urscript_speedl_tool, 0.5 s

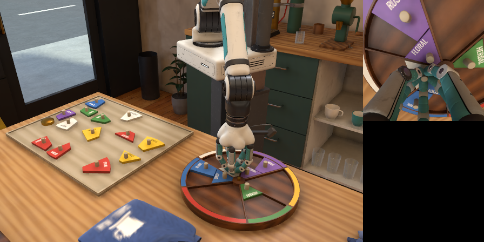R 140 593 814, 0 100 0, -83 0 -56, 10, tips 0 -11 148, 13 -4 147, 9 12 147, -8 11 147, -11 -3 148. Base. Camera 637, -1 47 88, 100 3 0

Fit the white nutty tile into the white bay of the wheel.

speedl(in_tool([0.000, 0.000, 0.000, 0.00, 0.00, 0.00]), a=5)
rq_move(223)
set_thumb([0.000, -0.010, -0.001])
set_index([0.009, -0.003, -0.001])
set_middle([0.007, 0.008, 0.000])
set_ring([-0.006, 0.008, -0.001])
set_little([-0.009, -0.003, 0.000])
set_base([0.000, 0.000, 0.000])
